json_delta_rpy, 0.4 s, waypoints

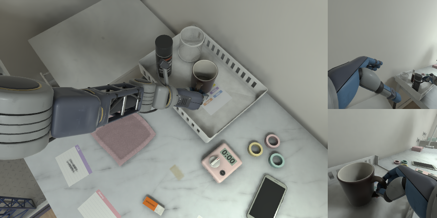R 735 -485 809, 69 22 -69, 37 -93 7, 0, tips 15 36 91, 16 43 92, 5 37 55, -8 35 49. L 633 65 1068, 4 -88 -48, -96 10 -25, 81, tips 13 10 103, 18 -89 104, 3 -89 105, -11 -90 102. Camera 437 -685 1474, 24 31 -92, 79 -62 0

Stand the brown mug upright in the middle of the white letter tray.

{"right": {"position": {"x": -1.8, "y": -0.9, "z": -1.5}, "rotation": {"roll": 0.0, "pitch": 0.1, "yaw": -0.1}, "thumb": {"thumb_x": 0.0, "thumb_y": 3.2, "thumb_z": -4.1}, "index": {"index_x": 0.9, "index_y": -3.1, "index_z": -3.2}, "middle": {"middle_x": 0.0, "middle_y": 0.1, "middle_z": -3.6}, "ring": {"ring_x": 0.0, "ring_y": 1.7, "ring_z": -3.2}}, "left": {"position": {"x": 0.0, "y": 0.1, "z": 0.0}, "rotation": {"roll": 0.0, "pitch": -0.1, "yaw": 0.0}}}
